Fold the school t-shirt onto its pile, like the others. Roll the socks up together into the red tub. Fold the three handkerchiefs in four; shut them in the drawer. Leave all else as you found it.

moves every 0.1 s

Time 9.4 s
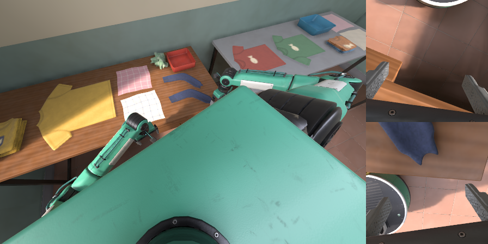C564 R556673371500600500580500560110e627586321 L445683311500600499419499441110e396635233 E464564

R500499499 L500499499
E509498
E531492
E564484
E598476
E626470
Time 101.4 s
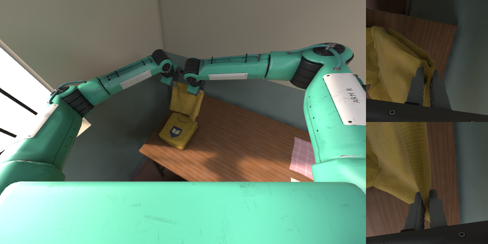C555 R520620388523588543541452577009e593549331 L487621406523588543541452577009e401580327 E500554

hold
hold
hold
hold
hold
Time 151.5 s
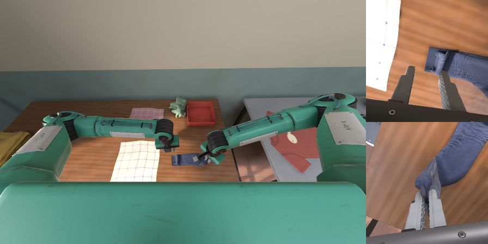C555 R531666304500600500436500577007e617578315 L478663317500600500599500512036e386598313 E500554

L502500504503501498500
L503500508504502498500
L505499512506502497500
L507498516509503496500e499504497
L507498519511504496500e498506496
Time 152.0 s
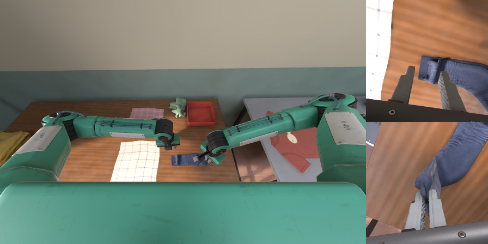C555 R531666304500600500436500577007e617578315 L480663322504599509600495508036e386599313 E500554

L508497522512505495500e498505496
L509494527514506494500e497504496
L510492530517506494500e497505495
L511489532519507495500e498506495
L511486534520508495500e497506494
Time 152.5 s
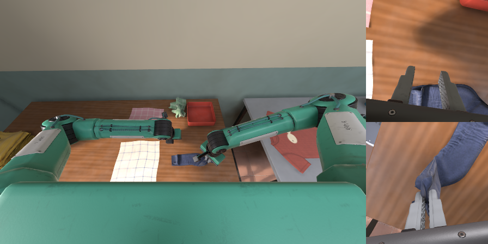C555 R531665304500600500436500577007e617578315 L485660337516593534599485494036e385601310 E500554

L511482535522509495500e496506493
L510478536525510496500e496507493
L510474536527511497500e496507493
L509469535528511499500e496508492
L509464532530511500500e496508491
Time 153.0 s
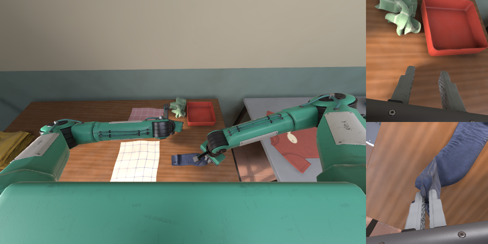C555 R531665304500600500436500577007e617578315 L491648356530569566595488470036e383604307 E500554

L508461529531512502500e496508491
L507458526533512504500e495508491
L505456521534512506500e495508490
L505454515535511508500e495509489
L504454509536510511500e496509489
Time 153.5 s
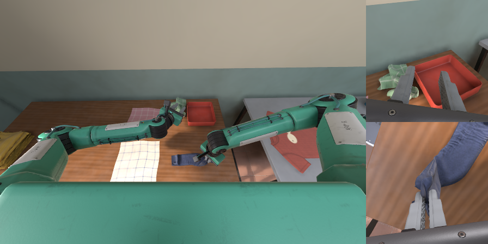C555 R531666304500600500436500577007e617578315 L494627369543527586585520452036e380608302 E500554

L505455504537510513500e496508490
L505458498537509515500e495508489
L505461493537508517500e495508489
L505465488537507519500e495508488
L505469484537505520500e495508488
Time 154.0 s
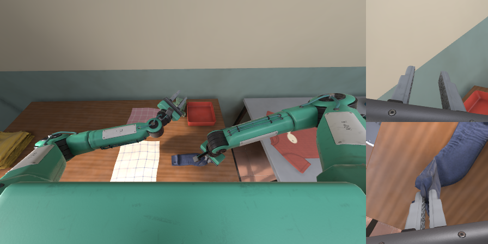C555 R531666304500600500436500577007e617578315 L497606368556484582564570470036e378612296 E500554

L506475480537504522500e496508489
L507482478537503523500e496507489
L507488478536502524500e496506489
L507495479535501524500e496506489
L507500480534500525500e496506490
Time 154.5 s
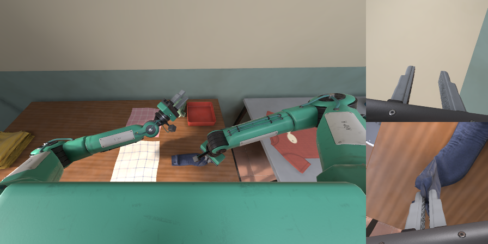C555 R531666304500600500436500577007e617578315 L501598358571464561528593523036e375616290 E500554

L506506481533498525500e496505490
L505510483531497525500e496503491
L504514485530497525500e496503492
L502516489529497525500e496503492
L500518492528496524500e496502493
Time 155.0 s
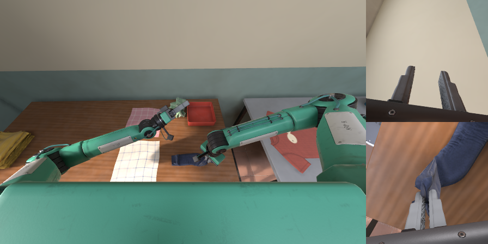C555 R531666304500600500436500577007e617578315 L503604350584471545486569571036e373618285 E500554

L499519495526495523500e497501494
L498520497524495521500e497501494
L497519499522495520500e497501494
L495519501520496519500e497501495
L494517502519496518500e497501495
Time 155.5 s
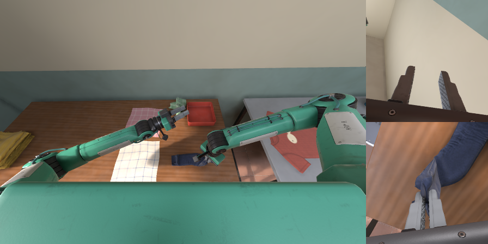C555 R531666304500600500436500577007e617578315 L501615350589486543461524589036e371620281 E500554

L494516504517495517500
L494514504515495515500
L494512504513496513500
L494510503511497511500
L494508503509498509500
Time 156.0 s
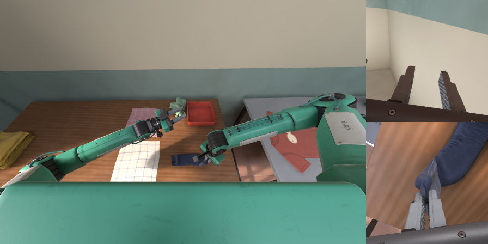C555 R531666304500600500436500577007e617578315 L498622352588497547453489588036e370620278 E500554

L495506502507498507500
L497504501505498505500
L499502500503499503500
hold
hold
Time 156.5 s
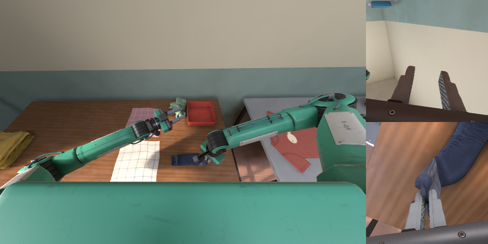C555 R531666304500600500436500577007e617578315 L496625353587500549452478585036e370620277 E500554

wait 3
L501499499
hold
L501499499
hold
hold
R499496500500501500500
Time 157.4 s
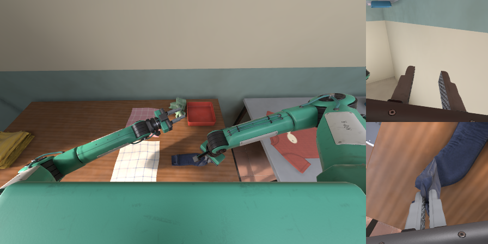C555 R531666304500600500436500577007e617578315 L497625353587500549452478585036e370620277 E500554

R498492501 L500499498500500500503
R495485504500503500500
R492479506500504500500
R491474509500505500500
R490472512500505500500 L500499499501500500503
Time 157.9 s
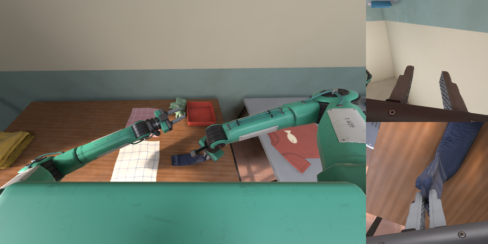C555 R528657307500600500440500580007e616574317 L497625353587500549452478585039e370621277 E500554

R491471514500506500500e492480508
R491472514500506500500e494482507 L500499499500500500500
R492472515500506500500e496484505
R494474516500505500500e496484504 L500499499500500500504
R495474518500504500500e497485503
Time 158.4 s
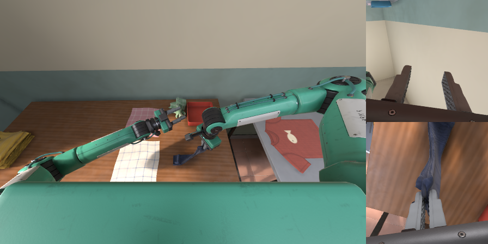C555 R524643315500600500449500586007e614565320 L497624353587500549452478585046e370620277 E500554

R496475519e499486502
R497474520500501500500e498483502
R498474522e497483502 L501500499500500500505
R498475524
R498476525
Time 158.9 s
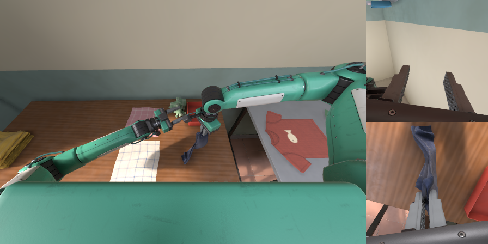C555 R522629327500600500451500587007e613556321 L497624353587500549452478585051e370620277 E500554

R498478526
R497480526 L500499499500500500504
R497484526
R496487526
R493491526
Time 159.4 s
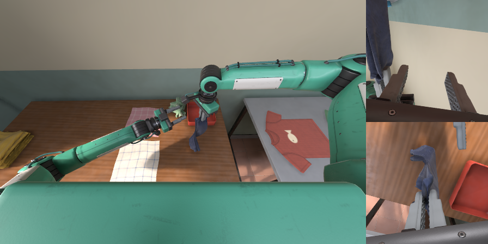C555 R520620341500600500451500587007e610551322 L497624353587500549452478585055e370620277 E500554

R490494526 L500499498500500500503
R485495526e479498511
R482496525e476498512
R481496523e477499511
R483498520e480502509
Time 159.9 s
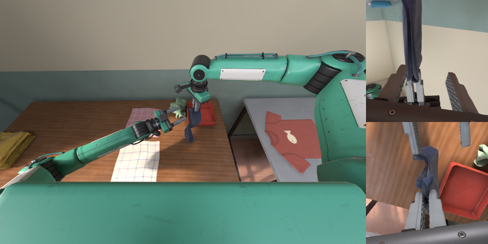C555 R513619355500600500451501587007e601552327 L497625353587500549452478585058e370621277 E500554

R487498514e483501507 L501499499
R492499508
R497499503
hold
hold
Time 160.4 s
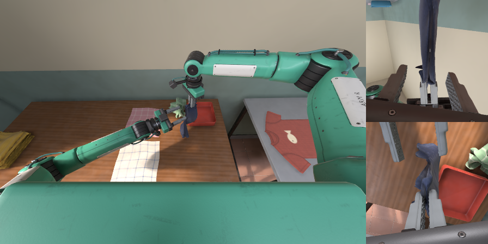C555 R509619360500600500451500587007e596551329 L497625353587500549452478585058e370621277 E500554

hold
hold
R501499499
R502499499
hold
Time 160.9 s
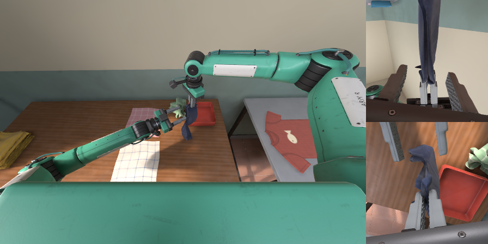C555 R509619360500600500451500587007e596552329 L497625353587500549452478585058e370621277 E500554

hold
hold
hold
hold
hold
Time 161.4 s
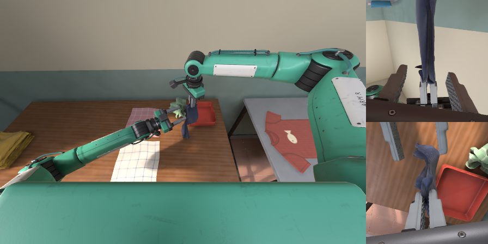C555 R509619360500600500451500587007e596552329 L497625353587500549452478585058e370621277 E500554

hold
hold
hold
hold
hold
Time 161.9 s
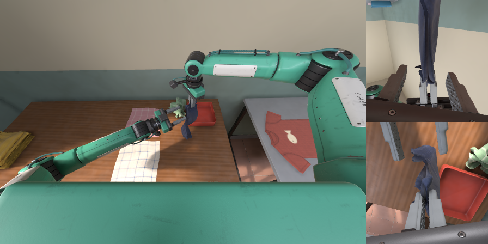C555 R509619360500600500451500587007e596552329 L497625353587500549452478585058e370621277 E500554

hold
hold
hold
hold
hold
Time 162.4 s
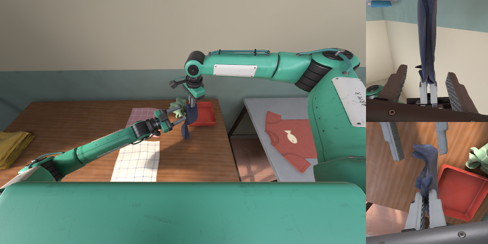C555 R509619360500600500451500587007e596552329 L497625353587500549452478585058e370621277 E500554

hold
hold
hold
hold
hold
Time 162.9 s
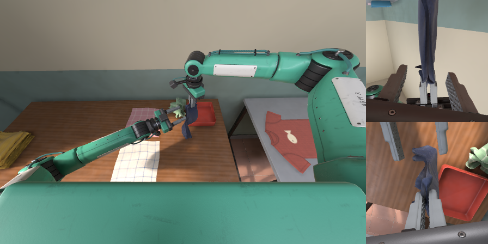C555 R509619360500600500451500587007e596552329 L497625353587500549452478585058e370621277 E500554

hold
hold
hold
hold
hold
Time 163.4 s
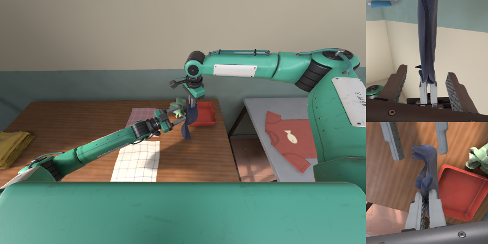C555 R509619360500600500451500587007e596552329 L497625353587500549452478585058e370621277 E500554

hold
hold
hold
hold
hold
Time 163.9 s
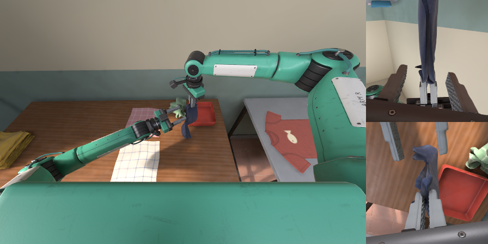C555 R509619360500600500451500587007e596552329 L497625353587500549452478585058e370621277 E500554

R499499497
R496499496
R492499494
R489499492
R485499490
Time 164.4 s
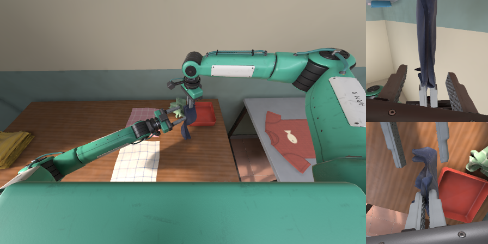C555 R506619358500600500451500587007e594552330 L497625353587500549452478585058e370621277 E500554

R483499489
R483499489
R483499489
R485499490
R487499491
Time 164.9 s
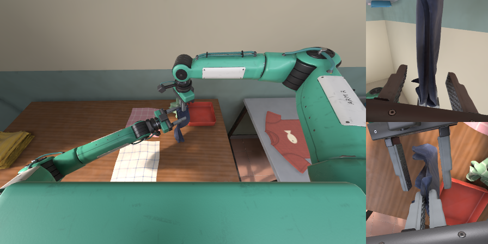C555 R497619353500600500451500587007e587552332 L497625353587500549452478585058e370621277 E500554

R491499493e492497502
R494499495
R498499497
hold
hold
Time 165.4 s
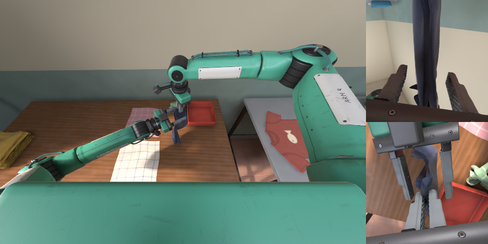C555 R494618351500600500451500587007e585551333 L497624353587500549452478585058e370621277 E500554

hold
hold
hold
hold
hold
